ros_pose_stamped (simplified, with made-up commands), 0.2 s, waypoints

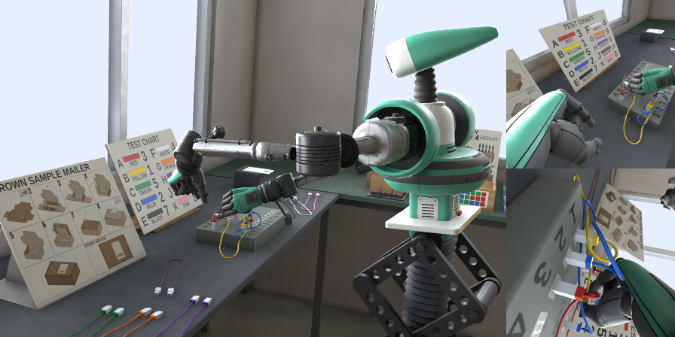R 594 115 72, 85 -7 -53, 12 99 6, 1, tips 14 35 125, 16 59 126, 7 44 65, -10 40 58, -22 40 53. L 500 375 201, -17 -48 -86, -93 37 -2, 9, tips 15 -29 124, 15 -64 125, 7 -44 74, -10 -41 66, -21 -39 59. Base. Camera -427 1721 635, 49 -85 -21, -86 -51 6
right_pose: {position: {x: 0.5940, y: 0.1150, z: 0.0720}, orientation: {x: 0.065, y: 0.871, z: -0.001, w: 0.487}}
right_gripper: {position: 0.0010}
right_thumb: {thumb_x: 0.0141, thumb_y: 0.0354, thumb_z: 0.1249}
right_index: {index_x: 0.0162, index_y: 0.0587, index_z: 0.1263}
right_middle: {middle_x: 0.0068, middle_y: 0.0442, middle_z: 0.0654}
right_ring: {ring_x: -0.0098, ring_y: 0.0403, ring_z: 0.0584}
right_little: {little_x: -0.0215, little_y: 0.0405, little_z: 0.0530}
left_pose: {position: {x: 0.4999, y: 0.3754, z: 0.2009}, orientation: {x: 0.540, y: -0.800, z: 0.154, w: 0.213}}
left_gripper: {position: 0.0094}
left_thumb: {thumb_x: 0.0146, thumb_y: -0.0294, thumb_z: 0.1242}
left_index: {index_x: 0.0151, index_y: -0.0637, index_z: 0.1250}
left_middle: {middle_x: 0.0066, middle_y: -0.0439, middle_z: 0.0743}
left_ring: {ring_x: -0.0096, ring_y: -0.0405, ring_z: 0.0659}
left_little: {little_x: -0.0214, little_y: -0.0392, little_z: 0.0594}
base: {forward: 0.0000, left: 0.0000, turn_left: 0.000}

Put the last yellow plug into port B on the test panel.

right_pose: {position: {x: 0.5942, y: 0.1152, z: 0.0781}, orientation: {x: 0.065, y: 0.871, z: -0.001, w: 0.487}}
right_gripper: {position: 0.0000}
right_thumb: {thumb_x: 0.0160, thumb_y: 0.0455, thumb_z: 0.1218}
right_index: {index_x: 0.0175, index_y: 0.0488, index_z: 0.1234}
right_middle: {middle_x: 0.0068, middle_y: 0.0442, middle_z: 0.0647}
right_ring: {ring_x: -0.0099, ring_y: 0.0417, ring_z: 0.0582}
right_little: {little_x: -0.0212, little_y: 0.0409, little_z: 0.0526}
left_pose: {position: {x: 0.5000, y: 0.3755, z: 0.2008}, orientation: {x: 0.540, y: -0.800, z: 0.154, w: 0.213}}
left_thumb: {thumb_x: 0.0146, thumb_y: -0.0300, thumb_z: 0.1243}
left_index: {index_x: 0.0150, index_y: -0.0636, index_z: 0.1251}
left_middle: {middle_x: 0.0066, middle_y: -0.0438, middle_z: 0.0738}
left_ring: {ring_x: -0.0102, ring_y: -0.0406, ring_z: 0.0654}
left_little: {little_x: -0.0211, little_y: -0.0392, little_z: 0.0589}
base: {forward: 0.0000, left: 0.0001, turn_left: 0.000}
